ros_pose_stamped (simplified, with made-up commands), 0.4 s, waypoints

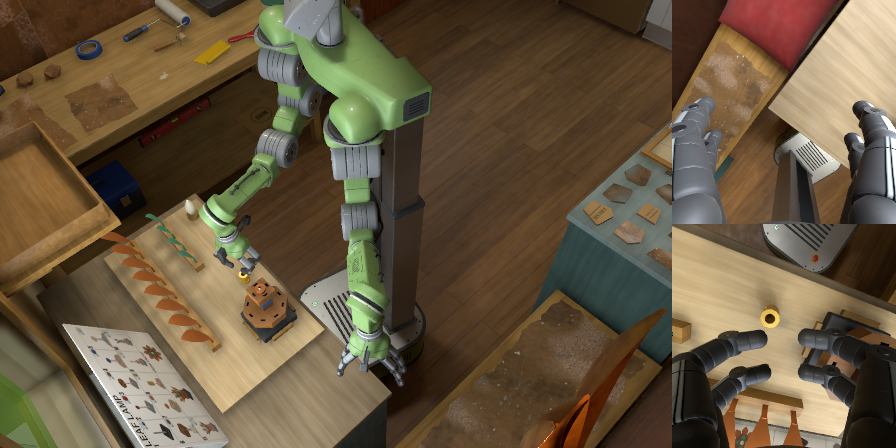R 395 52 134, -5 1 -100, -57 82 4, 25, tips 18 -21 131, 18 20 131, -18 21 130, -18 -20 131. L 236 535 189, 8 18 -98, 77 -64 -5, 126, tips 18 74 147, 18 -74 147, -18 -74 147, -18 74 147. Base. Camera 502 1039 1540, -23 -56 -80, -88 46 -6
right_pose: {position: {x: 0.3952, y: 0.0515, z: 0.1339}, orientation: {x: 0.297, y: -0.955, z: -0.011, w: 0.024}}
right_gripper: {position: 0.0252}
right_thumb: {thumb_x: 0.0183, thumb_y: -0.0213, thumb_z: 0.1307}
right_index: {index_x: 0.0184, index_y: 0.0199, index_z: 0.1309}
right_middle: {middle_x: -0.0184, middle_y: 0.0207, middle_z: 0.1303}
right_ring: {ring_x: -0.0184, ring_y: -0.0205, ring_z: 0.1306}
left_pose: {position: {x: 0.2365, y: 0.5353, z: 0.1888}, orientation: {x: -0.902, y: -0.419, z: -0.078, w: 0.066}}
left_gripper: {position: 0.1261}
left_thumb: {thumb_x: 0.0184, thumb_y: 0.0740, thumb_z: 0.1466}
left_index: {index_x: 0.0184, index_y: -0.0741, index_z: 0.1465}
left_middle: {middle_x: -0.0184, middle_y: -0.0741, middle_z: 0.1465}
left_ring: {ring_x: -0.0184, ring_y: 0.0741, ring_z: 0.1465}
base: {forward: 0.0000, left: 0.0000, turn_left: 0.000}

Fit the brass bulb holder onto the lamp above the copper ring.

right_pose: {position: {x: 0.3976, y: 0.0308, z: 0.0672}, orientation: {x: 0.373, y: -0.928, z: -0.001, w: -0.001}}
right_gripper: {position: 0.0257}
right_thumb: {thumb_x: 0.0183, thumb_y: -0.0210, thumb_z: 0.1311}
right_index: {index_x: 0.0184, index_y: 0.0207, index_z: 0.1313}
right_middle: {middle_x: -0.0184, middle_y: 0.0214, middle_z: 0.1307}
right_ring: {ring_x: -0.0184, ring_y: -0.0205, ring_z: 0.1311}
left_pose: {position: {x: 0.2365, y: 0.5352, z: 0.1889}, orientation: {x: -0.902, y: -0.419, z: -0.078, w: 0.066}}
